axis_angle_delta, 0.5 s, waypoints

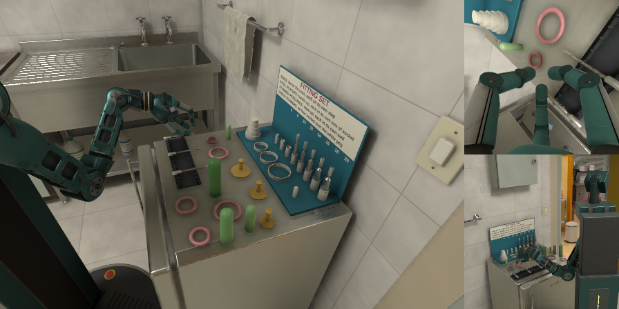R 262 466 103, 55 37 -75, -68 -33 -65, 21, tips 0 -19 152, 16 9 153, -16 9 153. Base. Camera 600 -256 588, -19 77 -61, 97 25 2

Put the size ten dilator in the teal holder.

position: -12.8 0.1 -5.0; rotation: -0.11 -0.80 0.59 7.8; gripper: 2.1; thumb: 0.0 0.0 0.0; index: 0.0 0.0 0.0; middle: 0.0 0.0 0.0
base: 0.0 0.0 0.0
